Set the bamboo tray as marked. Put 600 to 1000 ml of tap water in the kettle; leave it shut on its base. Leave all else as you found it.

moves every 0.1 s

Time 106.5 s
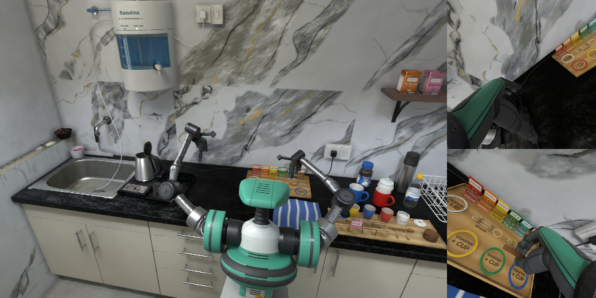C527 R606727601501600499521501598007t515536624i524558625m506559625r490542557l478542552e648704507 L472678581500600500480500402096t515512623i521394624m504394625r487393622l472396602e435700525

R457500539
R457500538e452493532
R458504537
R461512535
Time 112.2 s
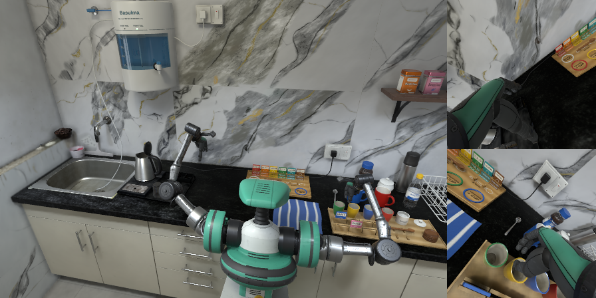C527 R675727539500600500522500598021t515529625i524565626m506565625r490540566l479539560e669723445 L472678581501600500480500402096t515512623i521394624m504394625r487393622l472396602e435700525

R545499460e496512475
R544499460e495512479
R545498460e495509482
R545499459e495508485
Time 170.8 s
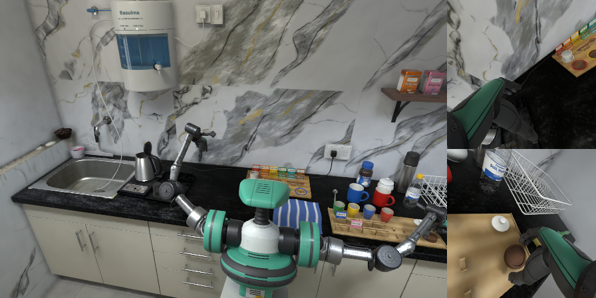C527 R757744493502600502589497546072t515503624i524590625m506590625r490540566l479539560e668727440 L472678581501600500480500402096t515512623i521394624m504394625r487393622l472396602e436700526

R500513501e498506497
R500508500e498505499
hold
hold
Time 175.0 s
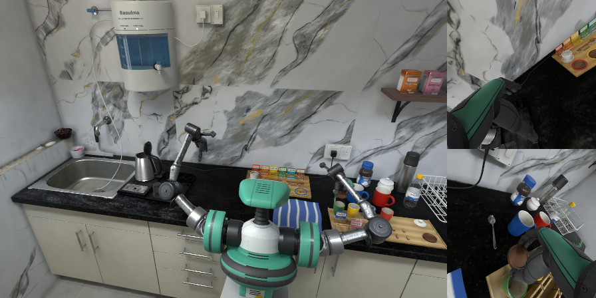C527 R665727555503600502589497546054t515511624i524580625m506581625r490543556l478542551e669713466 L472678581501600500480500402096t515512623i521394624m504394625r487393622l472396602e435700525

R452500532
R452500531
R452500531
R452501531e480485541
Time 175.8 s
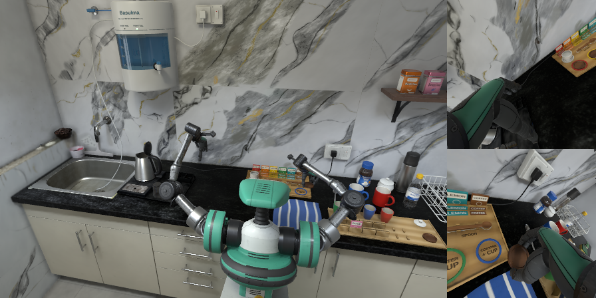C527 R626728580503600501589497546054t515511624i524580625m506581625r490543556l478542551e654701498 L472678581501600500480501402096t515512623i521394624m504394625r487393622l472396602e436700525

R452500531e463485534
R452500531e461490533
R454506530e460497533
R457514528e464503528
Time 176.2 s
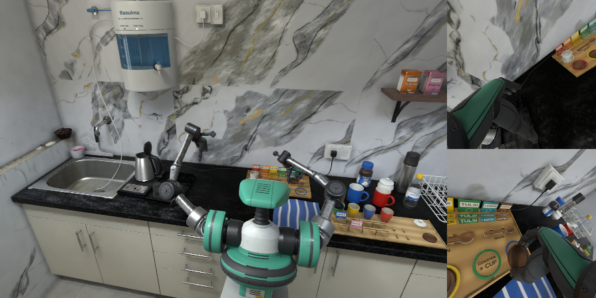C527 R607729593503600501589497546054t515511624i524580625m506581625r490543556l478542551e638696512 L472678581500600500480500402096t515512623i521394624m504394625r487393622l472396602e436700525

R466524522e472509523
R477531514e484512515
R489532507e495512507
R496528503
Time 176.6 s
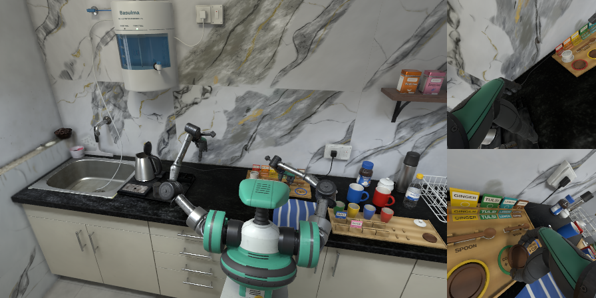C527 R599741598503600501589497546054t515511624i524580625m506581625r490543556l478542551e630700519 L472678581501600500480500402096t515512623i521394624m504394625r487393622l472396602e436700525

R499517501
R500509499
hold
hold
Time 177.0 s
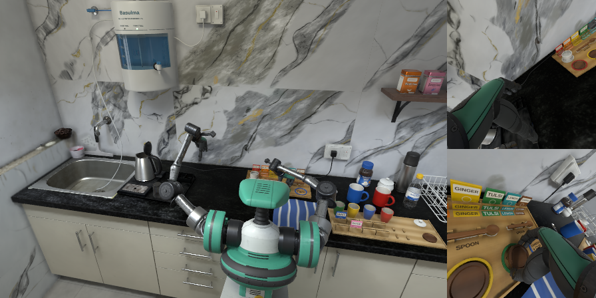C527 R599745598502600502589497546054t515511624i524580625m506581625r490543556l478542551e630702520 L472678581501600500480500402096t515512623i521394624m504394625r487393622l472396602e436700525

hold
R499501501
R499504501
R499506501
R500506501
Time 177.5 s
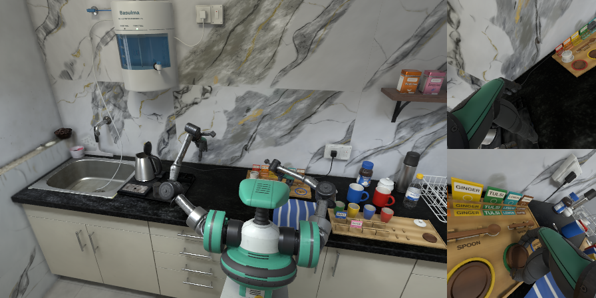C527 R599747599502600502589497546054t515511624i524580625m506581625r490543556l478542551e630703520 L472678581501600500480500402096t515512623i521394624m504394625r487393622l472396602e436700525

hold
hold
hold
Rt499509499i500496500m500496499
Rt500503500i500499500m500498500
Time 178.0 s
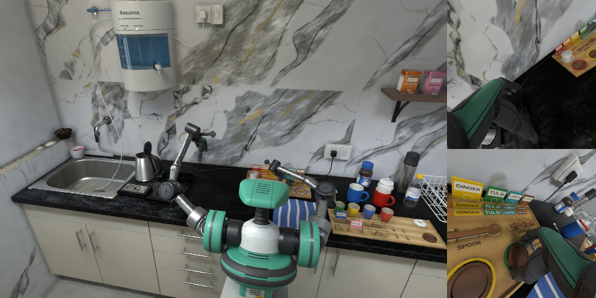C527 R599747599502600502589497546054t515511624i524580625m506581625r490543556l478542551e630703520 L472678581501600500480500402096t515512623i521394624m504394625r487393622l472396602e436700525

R500500499t500499500i500501500m500501500
Ri500501500m500501500
Rt500499500i500502500m500502500
Rt500498500i500503500m500502500
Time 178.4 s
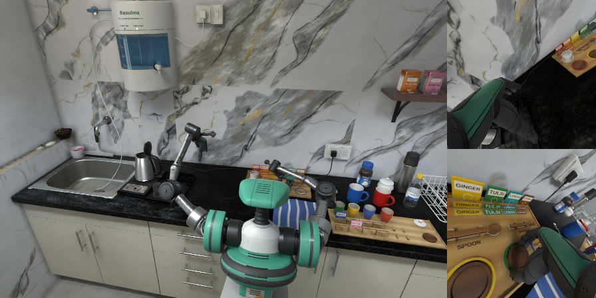C527 R599747599502600502589497546058t515509624i524581625m506582625r490543556l478542551e630704520 L472678581501600500480500402096t515512623i521394624m504394625r487393622l472396602e436700525

Rt500495500i500506500m500506500r500499502l500499501
Rt500494500i500508500m500507500r500497503
Rr500498506l501498505
Rl501499504
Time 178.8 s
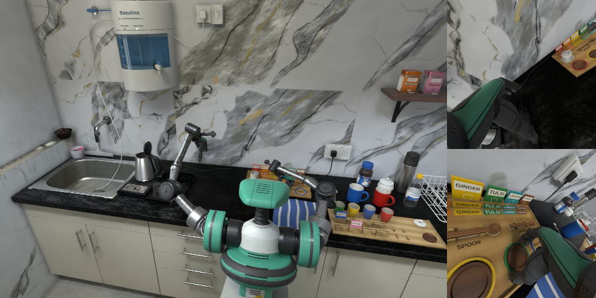C527 R599747599502600502589497546071t515504624i524589625m506589625r490540559l478540553e630704520 L472678581501600500480500402096t515512623i521394624m504394625r487393622l472396602e436700525

R500498500r500500503
R500489500r500500502l501499503
R500478499r500500502
R503465497r500500502l500499502
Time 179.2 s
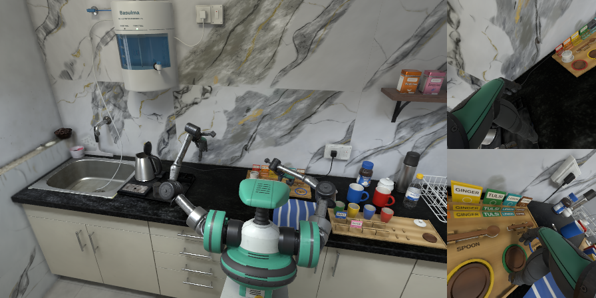C527 R599744599502600502589497546072t515503624i524590625m506590625r490540563l479539557e630702520 L472678581501600500480500402096t515512623i521394624m504394625r487393622l472396602e436700525

R508458495t500501500r500500502l500500502
R520458487r500500502e511482486
R530464480e521478476
R541477472e533482467
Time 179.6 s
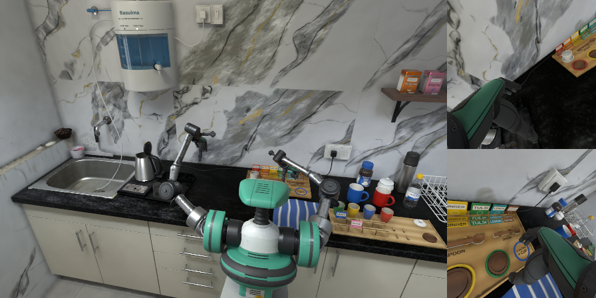C527 R606728594503600502589497546071t515503624i524590625m506590625r490540566l479539559e634695514 L472678581501600500480500402096t515512623i521394624m504394625r487393622l472396602e436700525

R547489469e539493464
R550497467e542504463
R550500467e539509463
R550500467e536510461
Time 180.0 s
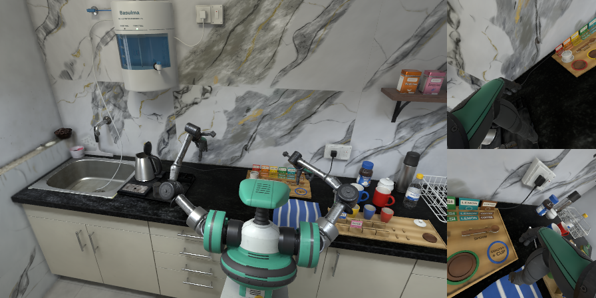C527 R625725582502600502589497546071t515503624i524590625m506590625r490540566l479539559e650695500 L472678581501600500480500402096t515512623i521394624m504394625r487393622l472396602e436700525

R550501467499500500500e533514460
R550499467e529514459
R550501467e525516459
R549500467
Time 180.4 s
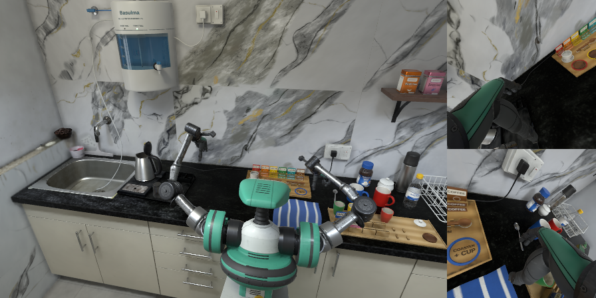C527 R645725568502600502588497546071t515503624i524590625m506590625r490540566l479539559e661700483 L472678581501600500480500402096t515512623i521394624m504394625r487393622l472396602e435700525

R549501467
R549499467
R550500467
R550501467
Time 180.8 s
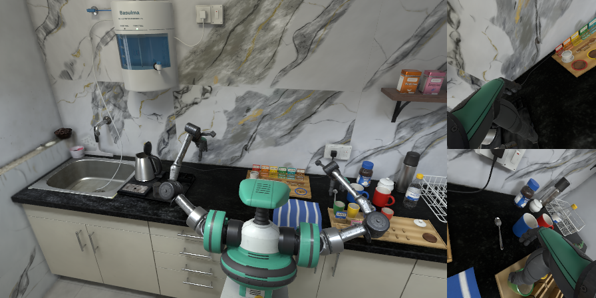C527 R664726555502600502588497547071t515503624i524590625m506590625r490540566l479539559e668710467 L472678581501600500480500402096t515512623i521394624m504394625r487393622l472396602e436700525

R550500467
R550500467
R549500467
R550501467
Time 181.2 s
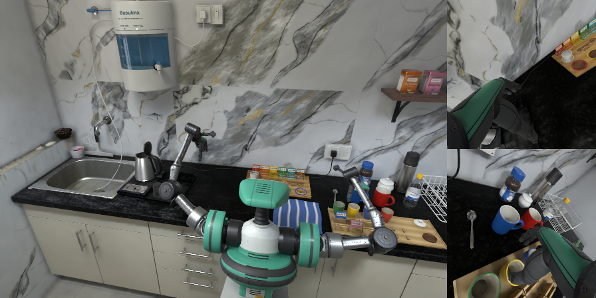C527 R684726542502600502588498547071t515503624i524590625m506590625r490540566l479539559e670719454 L472678581501600500480500402096t515512623i521394624m504394625r487393622l472396602e436700525

R549501467
R550500467
R549500467
R549500467
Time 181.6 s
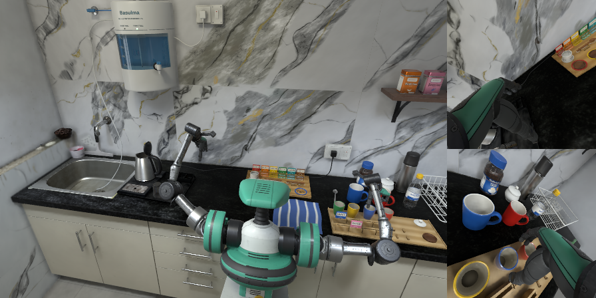C527 R704726529502600501588498547071t515503624i524590625m506590625r490540566l479539559e669725445 L472678581501600500480500402096t515512623i521394624m504394625r487393622l472396602e436700525

R550500467
R550501467
R549501467
R549500467
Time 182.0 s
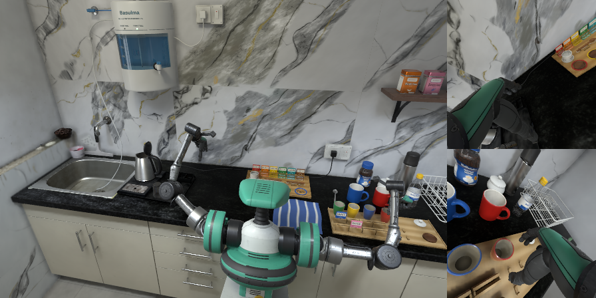C527 R724727516502600501588498547071t515503624i524590625m506590625r490540566l479539559e668727441 L472678581501600500480500402096t515512623i521394624m504394625r487393622l472396602e436700525

R549500467
R549500467
R549502468
R547509469
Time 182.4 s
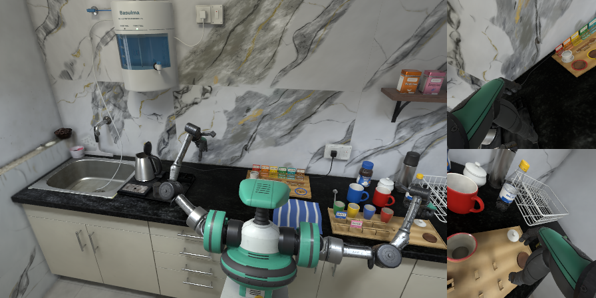C527 R743727502501600501588498547071t515503624i524590625m506590625r490540566l479539559e669725443 L472678581501600500480500402096t515512623i521394624m504394625r487393622l472396602e436700525

R542517472
R531527480
R519532488
R509531494
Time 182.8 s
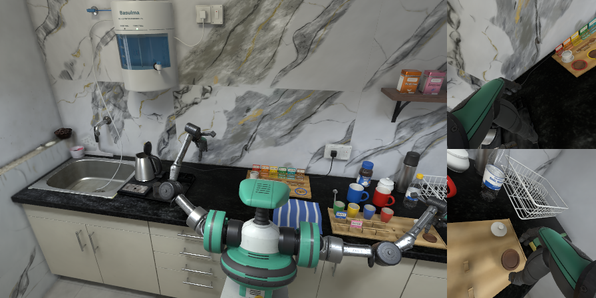C527 R757737494501600501588498547071t515503624i524590625m506590625r490540566l479539559e669725443 L472678581501600500480500402096t515512623i521394624m504394625r487393622l472396602e436700525

R503525498e498511490
R500514500e499508494
Re499504497
hold
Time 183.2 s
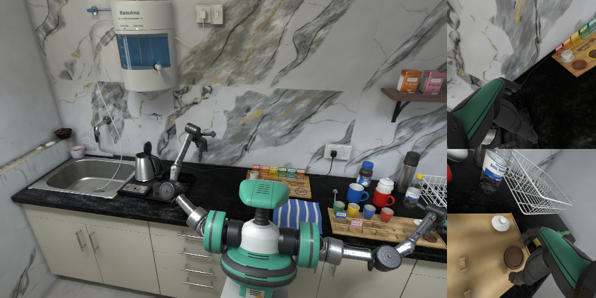C527 R757744493502600501588498547071t515503624i524590625m506590625r490540566l479539559e668728441 L472678581500600500480500402096t515512623i521394624m504394625r487393622l472396602e436700525

hold
hold
R500506501
R500512501
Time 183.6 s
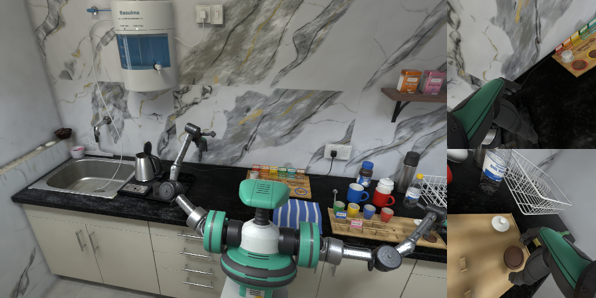C527 R757744493502600502588497547071t515503624i524590625m506590625r490540566l479539559e668727440 L472678581501600500480500402096t515512623i521394624m504394625r487393622l472396602e436700525

R500516500
R500514500
R500508500
R499503500
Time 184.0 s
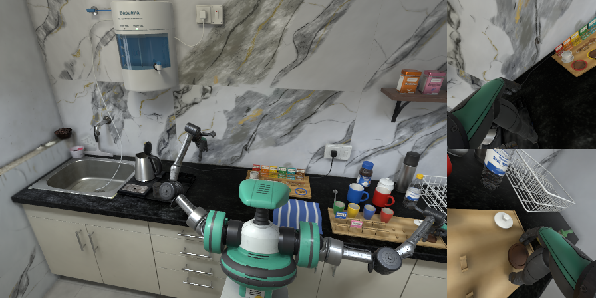C527 R757749494502600501588498547071t514503624i524590625m506590625r490540566l479539559e667729439 L472678581501600500480500402096t515512623i521394624m504394625r487393622l472396602e436700525

Rt501500500
hold
Rt502499500
Rt501505500i500495500m500495500
hold
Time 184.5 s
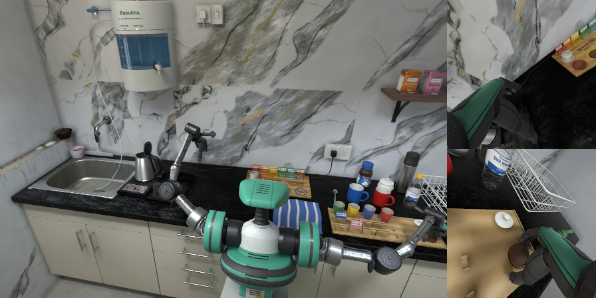C527 R757749493502600501588498547069t514504624i524589625m506589625r490540566l479539559e667729439 L472678581501600500480500402096t515512623i521394624m504394625r487393622l472396602e436700525

Rt501506500i500495500m500495500
Ri500495500m500495500
Rt501506500i500495500m500495500
Rt501506501i500495500m500495500
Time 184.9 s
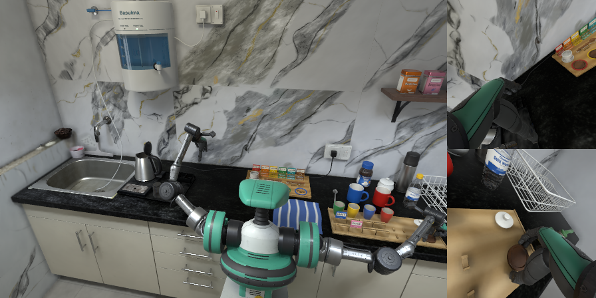C527 R757749493502600501588498547060t514507624i524582625m506582626r490540566l479539559e667729439 L472678581501600500480500402096t515512623i521394624m504394625r487393622l472396602e436700525

Rt501506501i500495500m500495500
Rt501506500i500495500m500495500
Rt501500500i500495500m500499500
Rt501502500i500499500m500499499
Rt501507500i500499500m500497499r500500499l500501499
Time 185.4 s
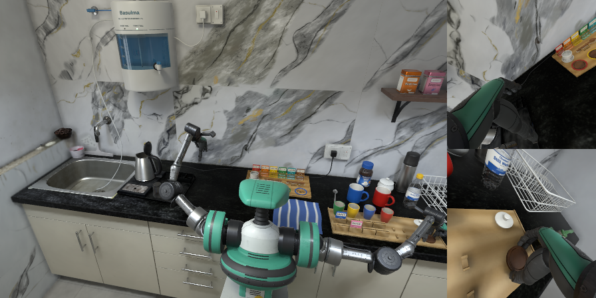C527 R757749494502600501588498547056t514506624i524577626m506578625r490540566l479539559e667729439 L472678581501600500480500402096t515512623i521394624m504394625r487393622l472396602e436700525

Rt501513500i499497500m500495499r500500497l501500497
R501497500t501514500i499496499m500495499l501500497
R501487500t501514499i499494499m500494499r500500497l501501497
R500476501t501513499m500493499r500500497l501500498
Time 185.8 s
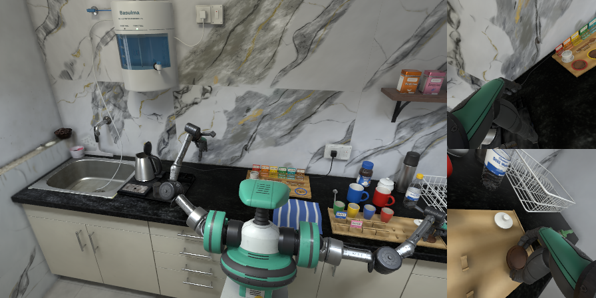C527 R757747494502600501588498547053t515509625i524577625m506578625r490540563l479539556e668728439 L472678581501600500480500402096t515512623i521394624m504394625r487393622l472396602e436700525

R496466503r500500497l500500498
R491464506r500500497l500500498
R486465511r500500497l500500498
R477472517
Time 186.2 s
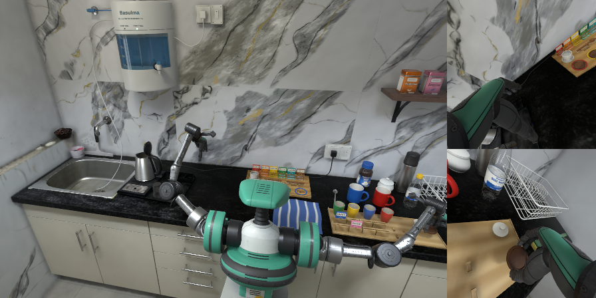C527 R754734496502600502588497547053t515509624i524577625m506577625r490540559l479540553e669725443 L472678581501600500480500402096t515512623i521394624m504394625r487393622l472396602e436700525

R467478525r500501498l500501498
R459486530
R455493533
R453498534t500512499r499501499l500501499
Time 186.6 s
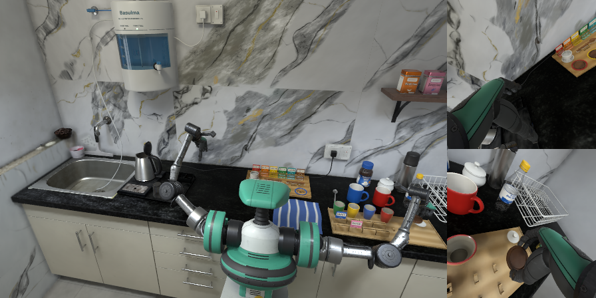C527 R739728507503600501589497546053t515509624i524577625m506577625r490541557l479540551e668726442 L472678581501600500480500402096t515512623i521394624m504394625r487393622l472396602e436700525

R453499535
R453499535
R453499535t499513499r500502499l500501500
R453499535
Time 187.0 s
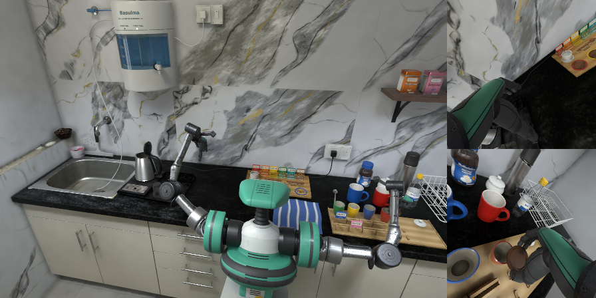C527 R721727521503600501589497546053t515509624i524577625m506577625r490542556l478542551e668725442 L472678581500600500480500402096t515512623i521394624m504394625r487393622l472396602e436700525

R453499534
R453499534
R453498534
R453498535
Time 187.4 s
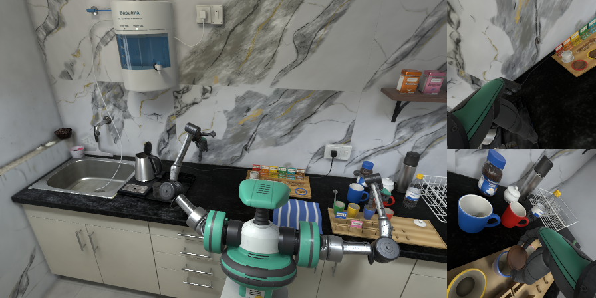C527 R702727534503600501589497546053t514509624i524576625m506577626r490543556l478542551e670723449 L472678581500600500480500402096t515512623i521394624m504394625r487393622l472396602e436700525

R453498535
R453499535e500487528
R453498534e499485529 Le499498497
R453498534
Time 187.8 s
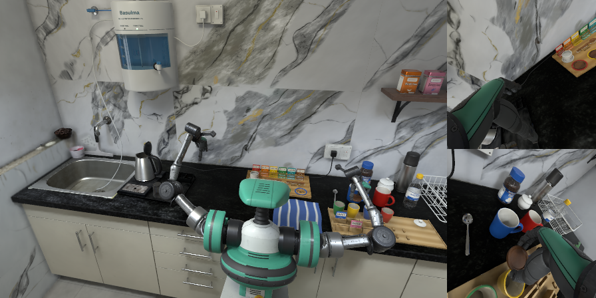C527 R683726548502600502589497546053t514509624i524576625m506577626r490543556l478542551e670718460 L472678581501600501480501402096t515512623i521394624m504394625r487393622l472396602e435699524

R454499534
R453498536
R453499534
R453498533e487486539
